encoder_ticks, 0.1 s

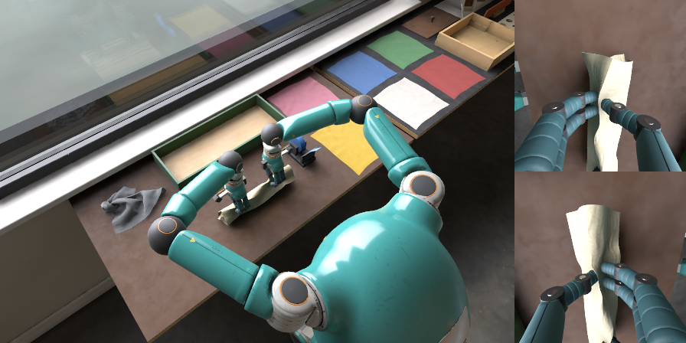R joints 115 49 -82 96 -83 84 71, 507 -62 68, -4 0 -100, -100 -1 4, 1, tips 0 -9 144, 12 9 146, -12 9 146. L joints 116 57 -85 102 -82 80 71, 495 103 67, -5 -1 -100, 100 1 -5, 2, tips 0 9 143, 12 -10 146, -12 -10 146. Torso joints 370. Base. Camera -69 425 1119, 49 -35 -80, -61 -79 -2
3361,2604,1117,3139,1099,3002,2859,1,0,-9,144,12,9,146,-12,9,146,3372,2692,1076,3214,1120,2960,2851,2,0,9,143,12,-10,146,-12,-10,146,370,0,0,2048

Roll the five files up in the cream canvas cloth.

3359,2603,1120,3133,1104,3003,2852,0,0,2,139,12,-1,142,-12,-1,142,3370,2691,1078,3204,1127,2962,2842,0,0,-1,138,12,0,142,-12,0,142,370,0,0,2048
